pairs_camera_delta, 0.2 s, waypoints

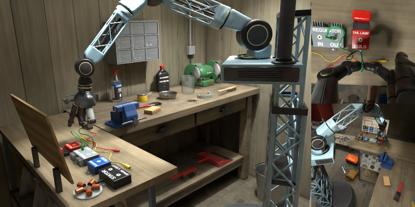R -324 112 1272, -4 98 20, -65 -18 74, 4, tips 0 -16 159, 30 102 174, 0 11 161, -30 95 176. Base. Camera 510, -4 -97 -25

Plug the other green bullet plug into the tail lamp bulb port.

position x=-9 y=-1 z=-10 rotation rx=-6.1 ry=+10.7 rz=+10.4 grip=-4 thumb thumb_x=+0 thumb_y=+20 thumb_z=-14 index index_x=+0 index_y=+6 index_z=-5 middle middle_x=+0 middle_y=-30 middle_z=-23 | base forward=+0 left=+0 turn_left=+0.0
